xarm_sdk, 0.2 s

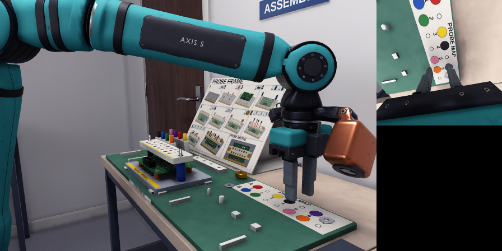R 617 -397 54, 0 1 -100, 100 -6 0, 34. Camera 178 -729 265, 51 84 -16, 85 -52 -3
arm.set_servo_cartesian([616.7, -396.7, 54.0, 180.0, -0.3, 86.6])
arm.set_gripper_position(261)

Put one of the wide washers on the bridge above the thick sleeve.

arm.set_servo_cartesian([628.7, -439.4, 39.4, 180.0, 0.1, 86.1])
